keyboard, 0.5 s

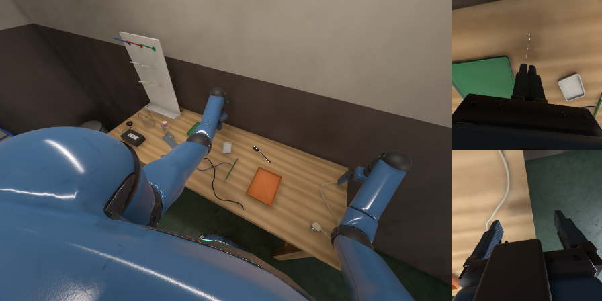R 586 652 292, 6 100 5, 89 -3 -46, 94. L -40 656 683, 0 100 0, 68 0 -73, 3. Base. Camera 713, 0 79 61, 100 0 0

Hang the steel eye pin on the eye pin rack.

L> a2 f21 w1 z6
